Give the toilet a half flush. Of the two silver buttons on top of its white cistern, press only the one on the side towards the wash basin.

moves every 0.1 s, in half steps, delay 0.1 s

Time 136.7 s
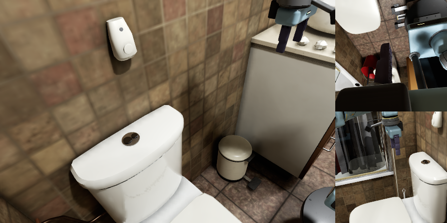C540 R563552364500600500577500564072e641512344

hold
B500505500
B500517500
B500532500
B499544501
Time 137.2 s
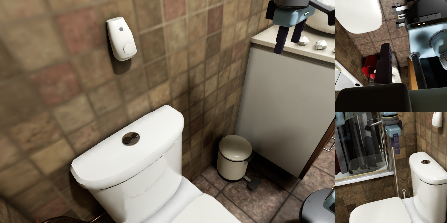C540 R557552360500600500577500564072e636512339

B499550501
B500549501
B500541500
B500527500
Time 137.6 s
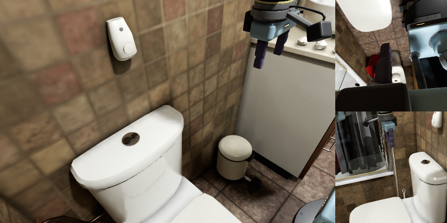C540 R541552346500600500577500564072e620512326

B500511500
hold
hold
hold
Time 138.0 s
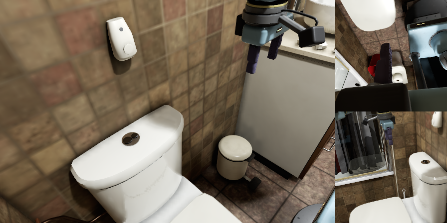C540 R539552344500600500577500564072e618512324

hold
hold
E491500
E467499
E436498
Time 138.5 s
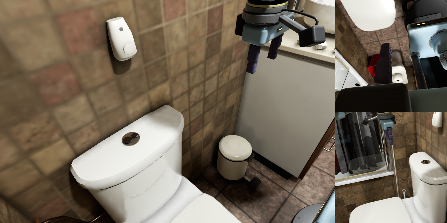C540 R539552344500600500577500564072e618512324

E412498
E407498
E424498
hold
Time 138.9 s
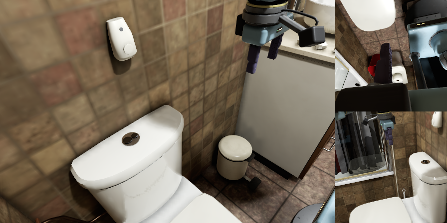C540 R539552344500600500577500564072e618512324

hold
hold
hold
hold
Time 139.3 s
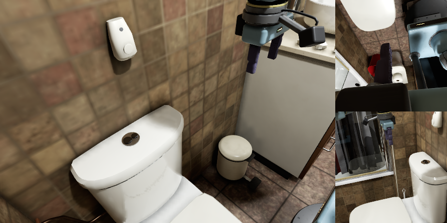C540 R539552344500600500577500564072e618512324

hold
hold
R478518507502494504460
R452538513506488509460
R433556517508482513460
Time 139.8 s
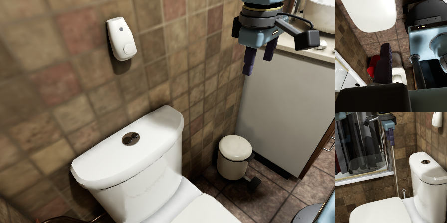C540 R534556346497600502574501567065e615513325

R426562519509478516460
R421566523510478517460
R419568522510478517462
R418568521510478517500
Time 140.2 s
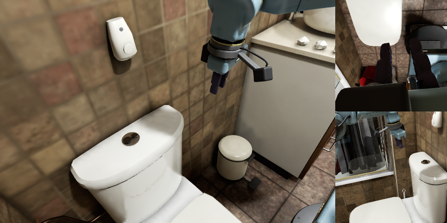C540 R517570350485599508561503579010e605518327

R418568521510478517500
R419566522510478517500
R419564522509478518500
R418566521511478520500
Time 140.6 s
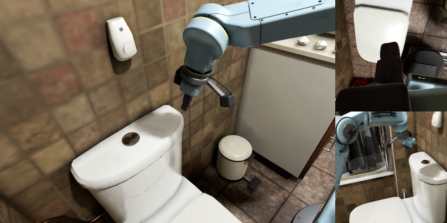C540 R500585355472595511547504588000e594525331

R418566521512478518500
R419566522510478517500
R422564521510478517500
R435552516507482515500
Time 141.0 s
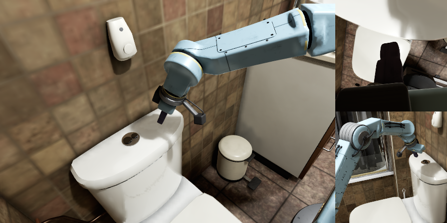C540 R482599359458590512531501595000e582535336

R453536511505488511500
R475516507504494508500
R492506502
hold
